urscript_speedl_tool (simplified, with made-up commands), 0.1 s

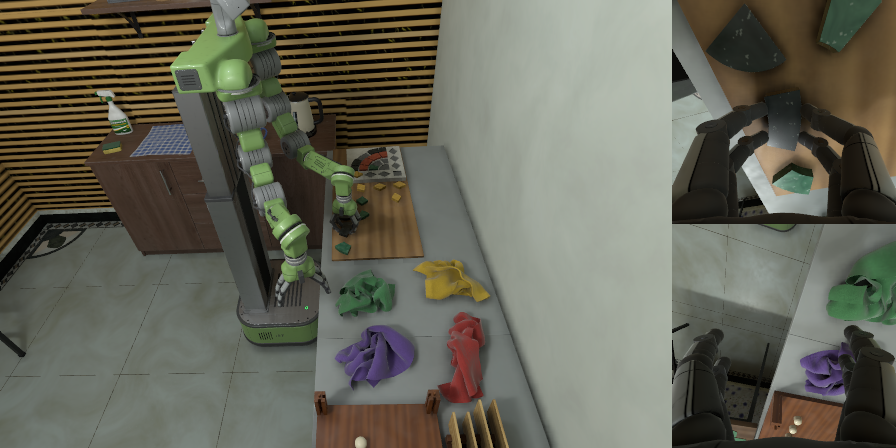R -158 950 740, 0 100 0, 96 0 28, 126, tips 18 -74 147, 18 74 147, -18 74 147, -18 -74 147. L -27 1098 1172, 0 100 0, 96 0 -29, 32, tips 18 24 147, 18 -24 147, -18 -25 146, -18 24 147. Base. Camera 1129, -4 68 74, 100 6 0

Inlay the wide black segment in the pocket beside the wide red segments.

right: speedl(in_tool([0.000, 0.000, 0.000, 0.00, 0.00, 0.00]), a=5)
right: rq_move(0)
right: set_thumb([0.000, 0.000, 0.000])
right: set_index([0.000, 0.000, 0.000])
right: set_middle([0.000, 0.000, 0.000])
right: set_ring([0.000, 0.000, 0.000])
left: speedl(in_tool([-0.001, -0.001, -0.088, 0.00, 0.00, 0.00]), a=5)
left: rq_move(220)
left: set_thumb([0.000, 0.000, 0.000])
left: set_index([0.000, 0.000, 0.000])
left: set_middle([0.000, 0.000, 0.000])
left: set_ring([0.000, 0.000, 0.000])
set_base([0.000, 0.000, 0.00])
